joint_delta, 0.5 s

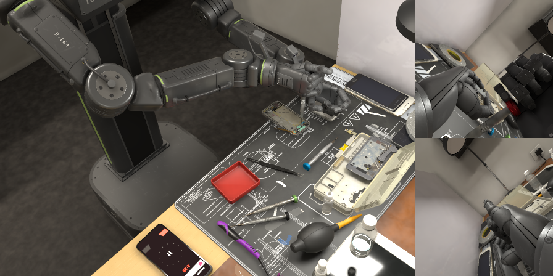R joints 51 -1 -88 72 135 46 11, 567 215 162, 40 92 -3, 92 -40 -1, 0, tips 46 84 66, 19 39 48, 4 38 45, -10 35 39, -24 38 54. L joints 7 12 -7 81 115 -14 -13, 606 166 85, 58 -82 0, -82 -58 0, 13, tips 15 -22 91, 15 -56 91, 6 -37 62, -8 -34 56, -18 -33 50. Torso joints 706. Base. Camera 937 -415 763, -53 39 -75, 69 72 -11

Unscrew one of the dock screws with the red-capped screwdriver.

R501502502505504501495500t500500500i500502499m500502500r500501499l500500499 L500500500500500500500499t500500500i500500500m500500499r500500500l501500499 B500500500
